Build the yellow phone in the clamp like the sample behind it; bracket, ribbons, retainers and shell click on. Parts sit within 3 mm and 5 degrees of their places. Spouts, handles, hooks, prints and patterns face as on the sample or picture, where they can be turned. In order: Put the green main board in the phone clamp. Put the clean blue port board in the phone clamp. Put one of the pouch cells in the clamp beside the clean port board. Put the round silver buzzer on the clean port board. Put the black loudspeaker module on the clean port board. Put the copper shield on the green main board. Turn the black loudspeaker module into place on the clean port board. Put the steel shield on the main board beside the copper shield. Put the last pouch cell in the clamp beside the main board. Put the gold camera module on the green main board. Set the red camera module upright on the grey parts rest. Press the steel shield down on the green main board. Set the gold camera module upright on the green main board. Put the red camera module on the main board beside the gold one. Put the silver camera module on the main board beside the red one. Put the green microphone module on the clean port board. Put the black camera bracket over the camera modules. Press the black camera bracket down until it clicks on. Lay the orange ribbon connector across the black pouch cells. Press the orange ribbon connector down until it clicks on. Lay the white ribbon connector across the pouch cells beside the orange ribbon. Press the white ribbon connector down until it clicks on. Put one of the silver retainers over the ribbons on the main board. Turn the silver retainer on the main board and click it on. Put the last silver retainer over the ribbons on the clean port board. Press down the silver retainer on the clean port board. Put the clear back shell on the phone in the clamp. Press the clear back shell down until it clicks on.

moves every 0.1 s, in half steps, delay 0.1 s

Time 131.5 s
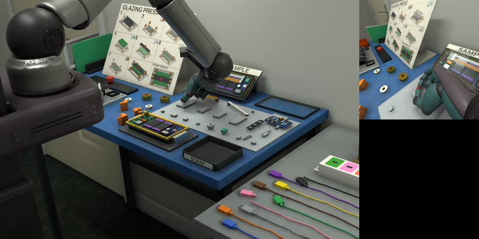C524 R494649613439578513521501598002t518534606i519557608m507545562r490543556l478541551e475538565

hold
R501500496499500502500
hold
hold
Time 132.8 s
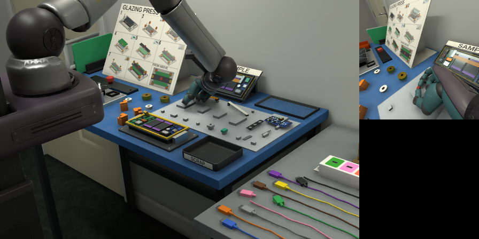C524 R494651612435575512520501598002t518534606i519557608m507545562r490543556l478541551e477541564

R499504497
R499498497500500500500
hold
hold
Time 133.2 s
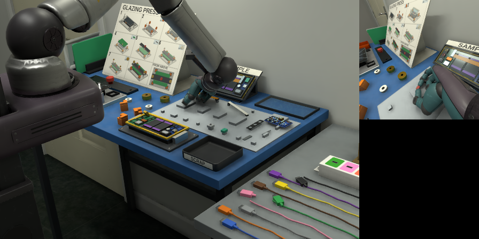C524 R494651612435575512520502598002t518534606i519557608m507545562r490543556l478541551e477542564

hold
hold
hold
Rt500503498i501496498
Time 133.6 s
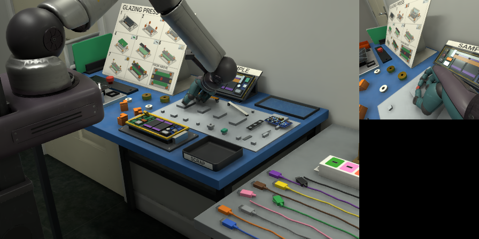C524 R494651612435575512520502598002t518534606i519557608m507545562r490543556l478541551e477541564

Rt500501499i500499499
Rt500499500i500501500
Rt500496501i499503500
Rt500494501i499505500
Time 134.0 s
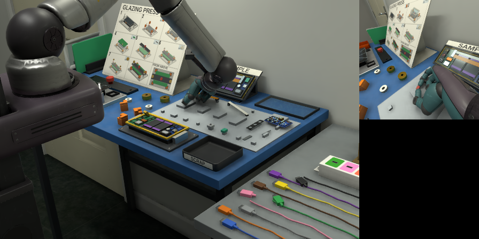C524 R494651612435575512520502598003t518534606i519558608m507545562r490543556l478541551e477541564

Rt500496500
Rt500500499i500504500m500499505r500499502l500499503
Rm500499506r500498506
Rm500500506r500498505l501497504
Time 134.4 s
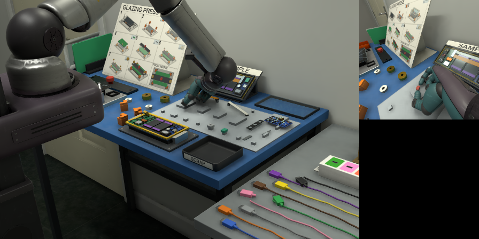C524 R494651612435575512520502598009t518530606i518563608m507544565r490542557l478541553e477541564

Rm500500506r500497504l501499504
Rm500500505r500498503l501499504
Rm500499505r500499503
hold
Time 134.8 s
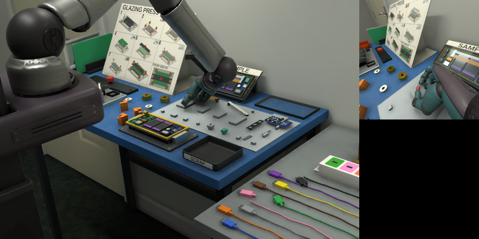C524 R494651612435575512520502598008t518531606i518563608m507544572r491539563l479539558e477541564

Rr500500502l500500502
Rr500500502
R499498497498500499500t500501500i500498499r500501502l500500501
R499494497498500495500t500504499i501496498m500500498r500501499l500500499
R499492497498500489500t500501500i500498499m499500500r500501500l500500499
R499490497496502482500t500504499i500497499m500500498r499500499l500500499
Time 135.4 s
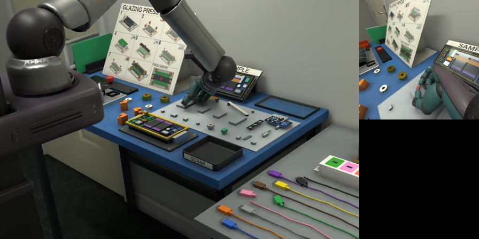C524 R494650612436576512520502598005t518532606i519561607m507543573r491540565l479539559e477541564

R498490499492502474500t499499501i499501501m500500501r500500501l500500501
R496492499491502467500r500500501
R496490501489502460500r500500501
R494492498488504455500
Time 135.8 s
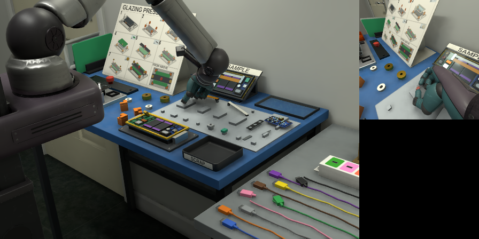C524 R494650612448585509522503598005t517532606i518561608m506543574r490540566l478539560e472535566

R496492499486504455500
R495494496486504455500
R494494498486502455500
R495494496487502453500
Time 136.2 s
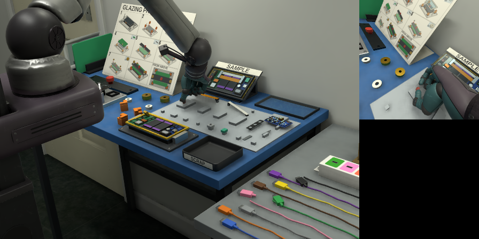C524 R494649612470595503525504597006t517532606i518562608m506543574r490540566l478539560e461527569

R494496498487502453500
R494496498487504453500
R494498498486504455500e398502525
R494498498484504454500
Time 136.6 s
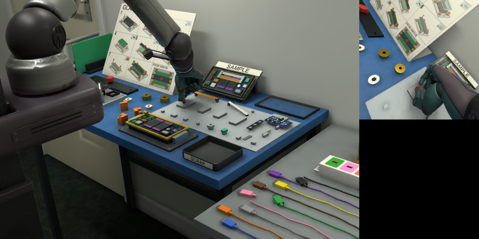C524 R495649612496600497527504596006t517532606i518562608m506543574r490540566l478539560e448523571

R494498498484504454500
R494498498487504453500
R495500496487504453500
R496500499487504453500
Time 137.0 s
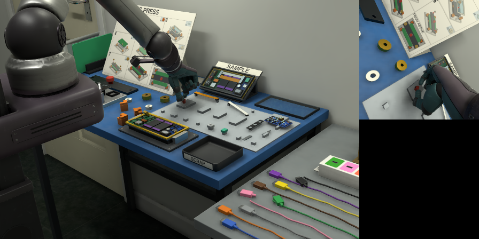C524 R495649612521597488531505595006t517532606i518562608m506543574r490540566l478539560e430526576

R496500499487504453500
R496500499487502453500
R496500501488502455500
R496500501489502460500
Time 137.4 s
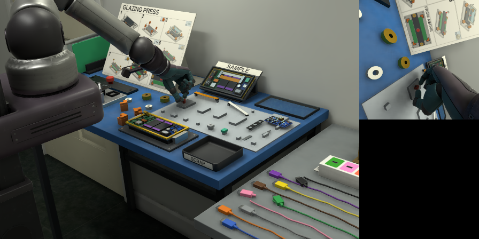C524 R495649612545587481534504594006t517532606i518562608m506543574r490540566l478539560e407539577

R496500501492502468500
R496502499493502476500
R498502499497500484500
hold
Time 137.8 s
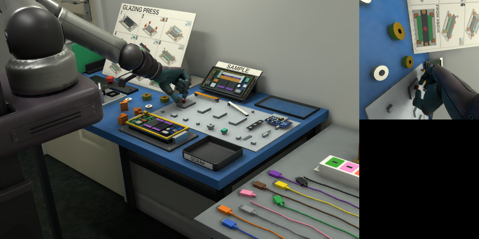C524 R495649612559577476535502594006t517532606i518562608m506543574r490540566l478539560e392553575

R501498498499500496500
R499498497
hold
hold
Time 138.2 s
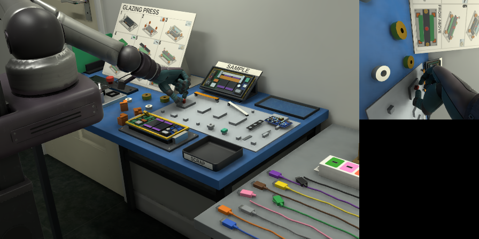C524 R495649612561576476535502594006t517532606i518562608m506543574r490540566l478539560e389556574

hold
hold
R501500496
hold
hold
R499498496
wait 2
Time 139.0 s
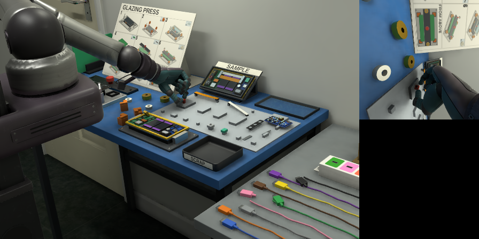C524 R495649612561576476535502594006t517532606i518562608m506543574r490540566l478539560e389556574

hold
R500500500498498499500
R499502502499498497500
hold
hold
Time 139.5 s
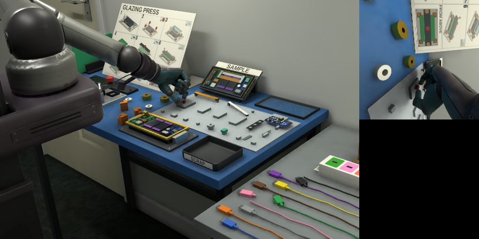C524 R495649612561575476535502594006t517532606i518562608m506543574r490540566l478539560e389557574

R501504498
R501506498
R501506498
R499504497
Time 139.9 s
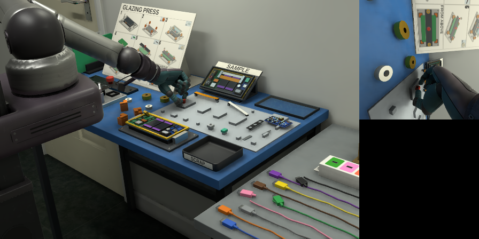C524 R495650612562575476534502594006t517532606i518562608m506543574r490540566l478539560e388558573

hold
R499500497500498500500
hold
hold
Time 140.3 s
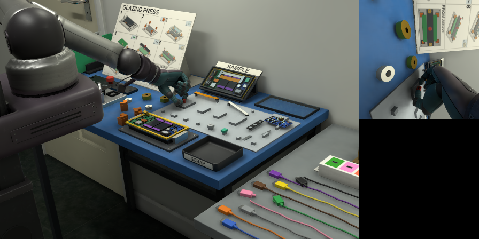C524 R495651612562575476534502594006t517532606i518562608m506543574r490540566l478539560e388559573

hold
Rt500505500i500495500
hold
hold
Rt500498500i500499500
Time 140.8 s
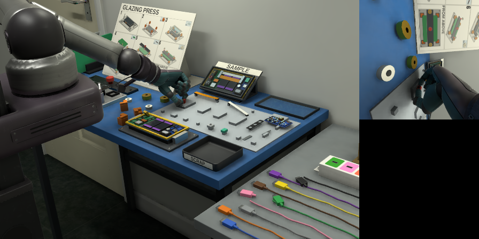C524 R495651612562575476534502594001t517535607i518559608m506543574r490540566l478539560e388559573

Rt501500498i501497498m500500499r500500499l501500499
Rt501502497i501495497m500500497r500500497l501500497
hold
Rt500503499i500496499m500500497r500500497l501500497
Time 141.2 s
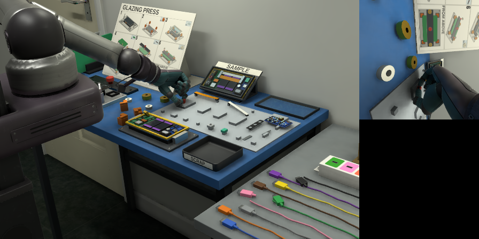C524 R495651612562575476534502594001t518534606i519557607m506543573r490540565l479539559e388559573

Rm500500497r500500497l501500497
R501496496501500504500t500504499m500500497
R501494496503500510500i501496498m500500497r500500497l500500498
R501492496505500517500
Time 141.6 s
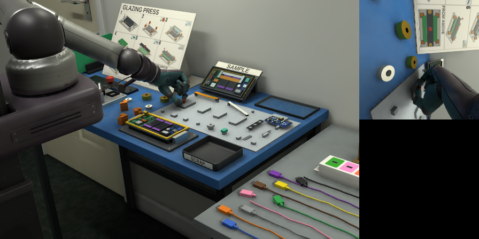C524 R495651612562575476534502594001t518534606i518557608m507543569r490540561l479539555e388559573

R503492497508500524500t500505498i501495497m500500497r500501497l500501498
R503492497511498534500m500500497
R504492495513498541500l500501498
R503492497514498545500m500501498r499501499e627394513
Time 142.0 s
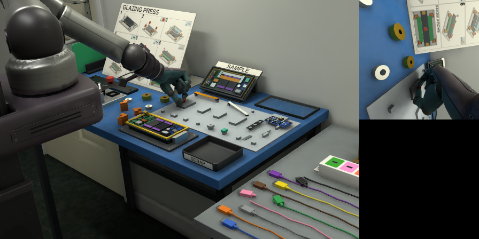C524 R495650612553582479533503594001t517535606i518557608m507543566r490540558l479540553e396549576

R503492497516498546500e638400505
R503494497515498548500e644408494
R505494498515498548500m500501499r500501499l500501499
R505494498515498548500
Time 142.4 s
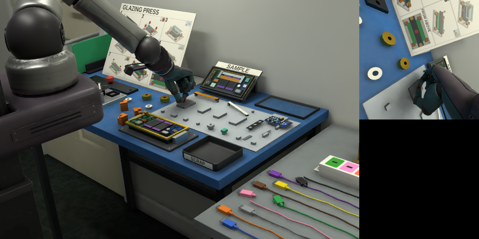C524 R495650612531594486531503595001t517535606i518557608m507544564r490541557l479540552e417533578

R505494498517498548500
R505494498517498548500r500501499l500501500
R506496496517498548500
R506496496515498548500
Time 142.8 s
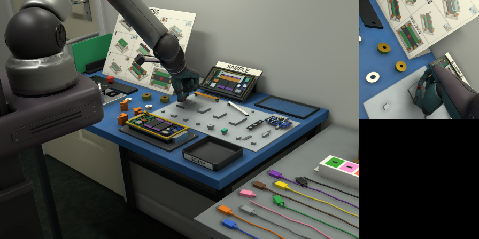C524 R495650612505600495529503596002t517535606i518557608m507545563r490542556l478541551e441524573

R504498495515498548500e598516475
R504500495514498550500
R504502495514496550500
R504502495515496548500
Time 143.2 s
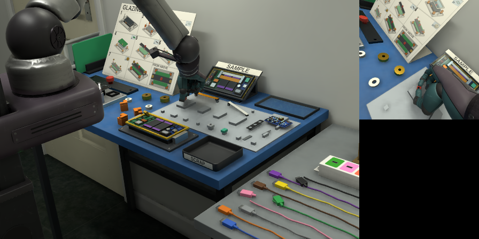C524 R495650612478598503527503596002t517535606i518557608m507545563r490543556l478542551e458524569

R506502496516498546500
R503502497513498541500
R503502497511500534500
R501502498508500524500
